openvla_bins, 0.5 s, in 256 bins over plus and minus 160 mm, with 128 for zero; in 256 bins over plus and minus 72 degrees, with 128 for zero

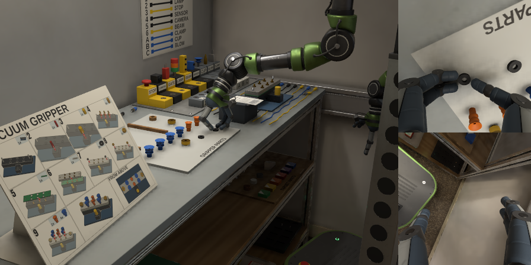R 698 23 1998, -15 64 75, -4 -76 64, 126, tips 0 -75 146, 12 74 147, -12 74 147. L 57 -10 1644, -6 95 32, -82 13 -56, 20, tips 0 19 129, 12 -19 130, -12 -18 130. Base. Camera 1440, 1 -94 -35

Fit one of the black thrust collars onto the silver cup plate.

128 128 128 128 128 128 255 128 128 128 128 128 128 128 128 128 128 128 128 128 128 128 7 128 122 128 128 133 128 128 133 128 128 128 128
